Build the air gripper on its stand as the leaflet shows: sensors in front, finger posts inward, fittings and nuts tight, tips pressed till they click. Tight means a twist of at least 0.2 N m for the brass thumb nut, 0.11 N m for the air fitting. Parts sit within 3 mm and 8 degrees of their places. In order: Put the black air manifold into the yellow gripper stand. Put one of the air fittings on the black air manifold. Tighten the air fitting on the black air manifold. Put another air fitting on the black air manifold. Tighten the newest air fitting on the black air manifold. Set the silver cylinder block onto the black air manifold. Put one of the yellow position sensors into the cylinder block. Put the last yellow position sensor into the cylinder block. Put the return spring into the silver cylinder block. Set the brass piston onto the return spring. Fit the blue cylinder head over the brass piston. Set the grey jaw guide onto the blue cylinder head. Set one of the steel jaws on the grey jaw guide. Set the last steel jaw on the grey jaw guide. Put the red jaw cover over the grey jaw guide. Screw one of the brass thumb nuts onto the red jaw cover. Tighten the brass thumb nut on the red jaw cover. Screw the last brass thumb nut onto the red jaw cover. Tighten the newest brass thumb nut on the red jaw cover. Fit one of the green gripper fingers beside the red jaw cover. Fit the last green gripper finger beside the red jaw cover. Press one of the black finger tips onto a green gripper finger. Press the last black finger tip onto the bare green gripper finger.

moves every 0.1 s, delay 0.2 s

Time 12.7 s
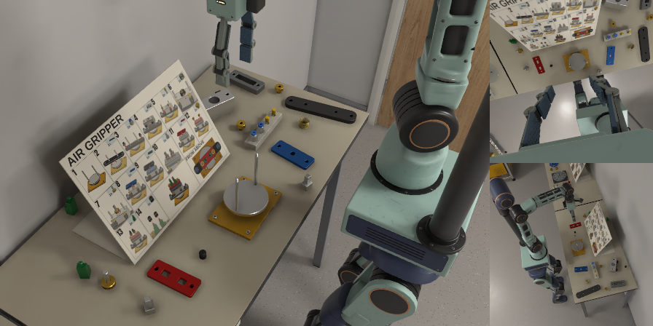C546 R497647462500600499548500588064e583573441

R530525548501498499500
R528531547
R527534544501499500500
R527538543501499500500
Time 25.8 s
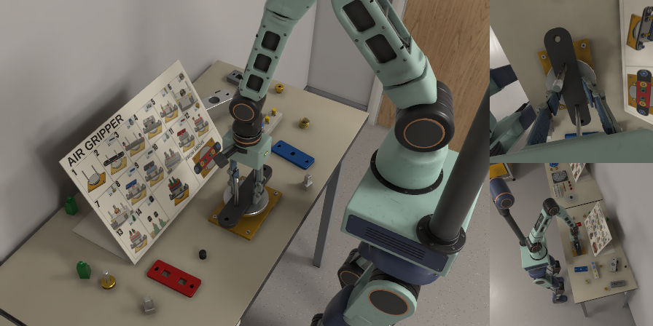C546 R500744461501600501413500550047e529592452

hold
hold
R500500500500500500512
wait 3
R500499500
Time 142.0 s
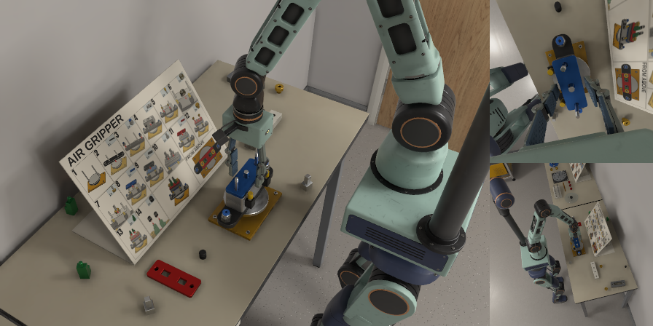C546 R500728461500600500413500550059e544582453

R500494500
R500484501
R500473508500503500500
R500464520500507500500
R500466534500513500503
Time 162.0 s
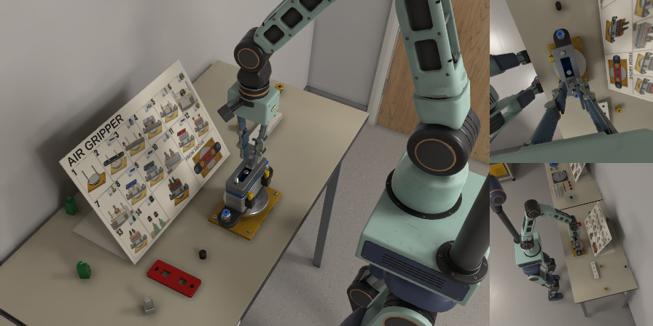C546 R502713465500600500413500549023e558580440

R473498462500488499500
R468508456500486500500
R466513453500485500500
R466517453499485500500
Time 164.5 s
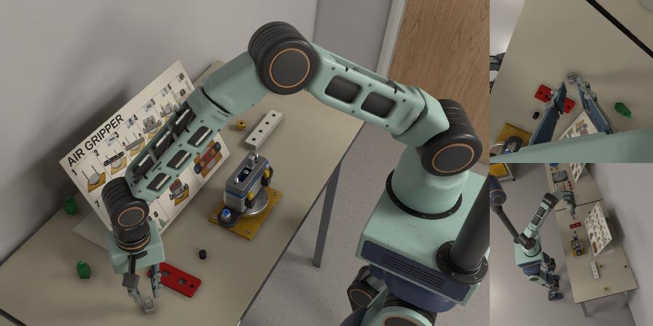C546 R448743391501600500405501468026e510618418

R500512500
R499508500
R500504500
hold
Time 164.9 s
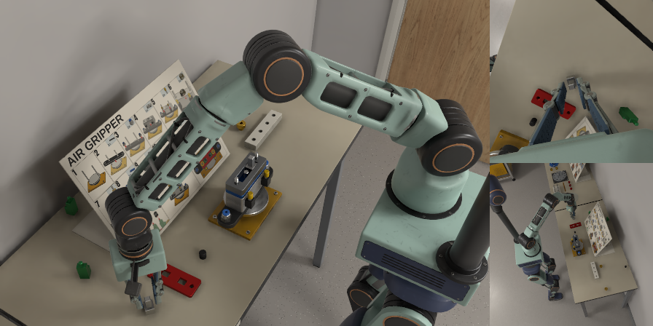C546 R448748391501600500405501469026e509620417

R500500500
hold
R500500500500500500474
hold
hold
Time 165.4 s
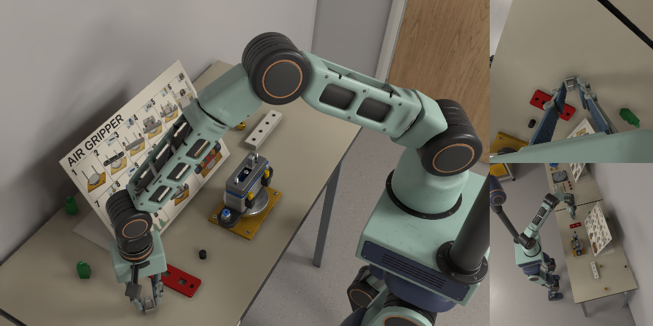C546 R448749391500600500405500469026e508621417

hold
hold
hold
R500498501
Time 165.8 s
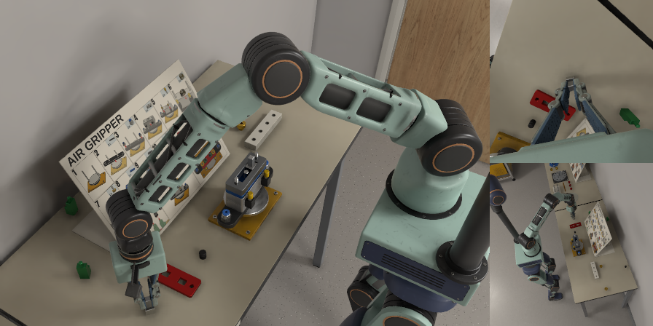C546 R448749391500600500405500469011e508621417

R502489503
R505478506500502500500
R511465515500506500500
R518457524500509499500
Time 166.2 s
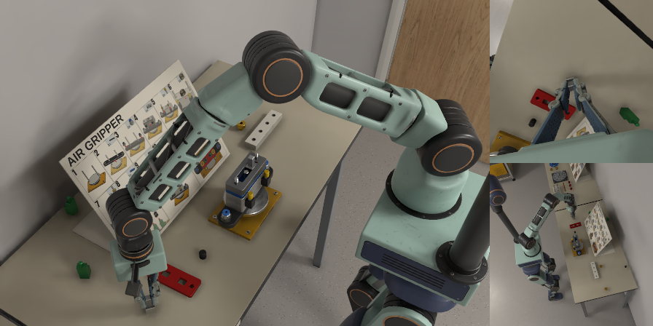C546 R448747391500600500405500469011e509619418

R523455531499511499500
R525458534500512499500
R526460535500513499500
R528462537500513499500
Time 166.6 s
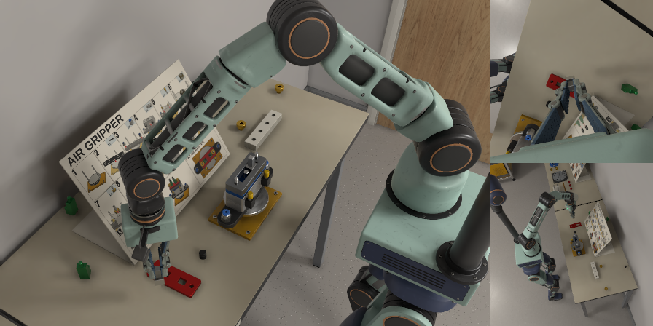C546 R457728402500600500401499483011e523600425

R529465539500514499500
R530468540501515499500
R532473542501516498500
R533478544500516498500
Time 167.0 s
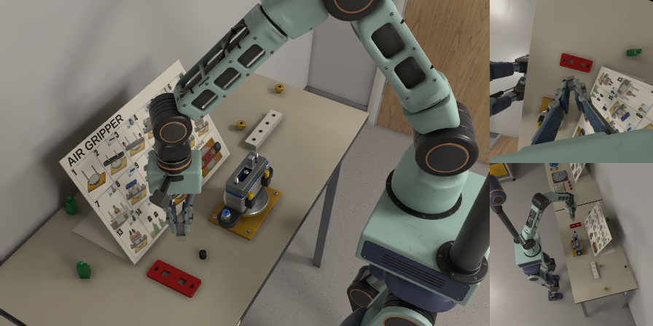C546 R467714417499600499400499501011e536589430

R533486546500516499500
R534493547500517499500
R535498547500517499500
R533501544500516499500
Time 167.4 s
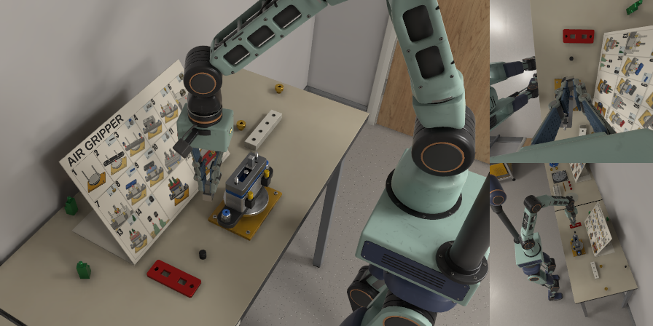C546 R483704438500600500404500528011e554580434

R526508536501513499500
R518516524501509499500
R509521512
R502519503
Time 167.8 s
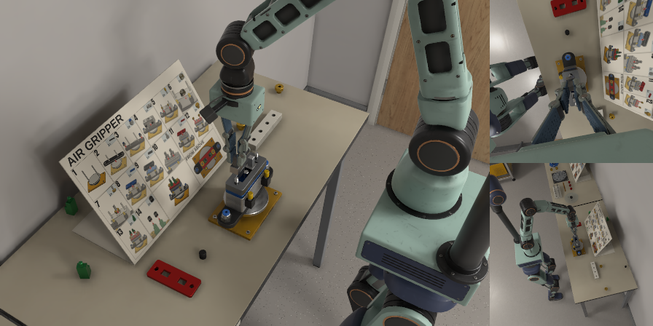C546 R495705454500600499411501546011e560578436

R500511500
hold
R500499500500501501500
hold
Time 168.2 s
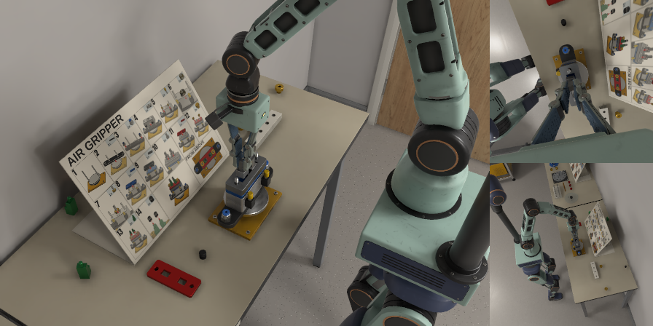C546 R498713457501600500413501549011e556580439

R500499500500500500500
R500500500
R499501500
R499503499
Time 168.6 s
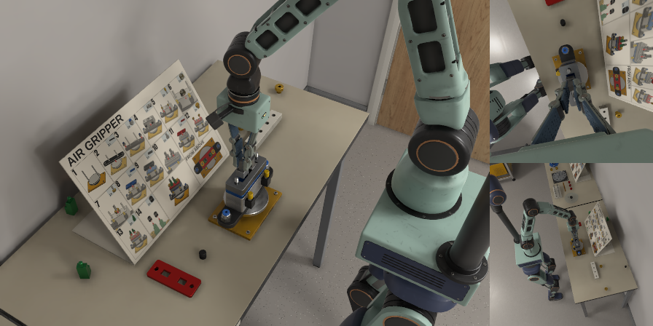C546 R498712457501600500413501550011e556580439

R500504499
R500504500
R500504501
R500505500
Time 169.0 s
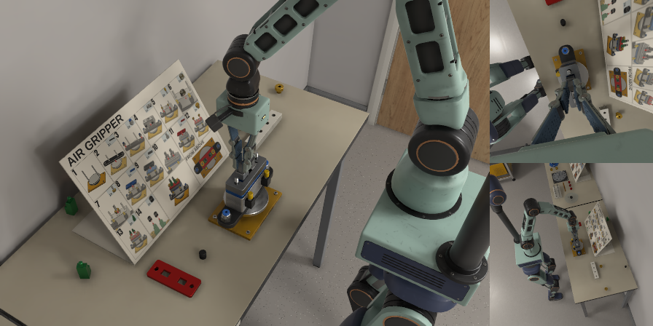C546 R497714456501600500413501550011e555580439

R500505500
R500504500
R500504500
R500505500
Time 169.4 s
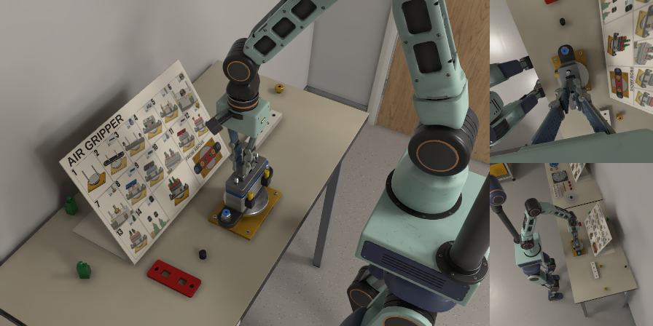C546 R497716457501600500413501550011e554581440

R500505500
R500504500
R501504500
R501504500
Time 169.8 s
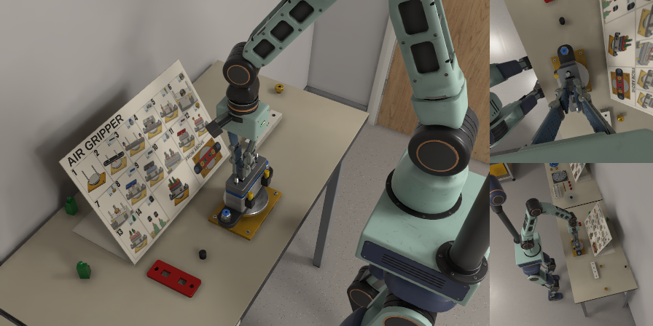C546 R497718457501600500413501550011e552582440

R500503500
hold
hold
R500501500500500500512
R500499500
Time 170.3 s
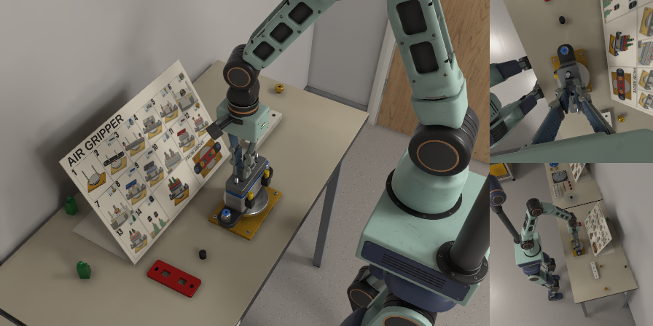C546 R497719457501600500413501550011e552582441

R500491499
R499482499
R496476495500504500500
R491476489500511500500
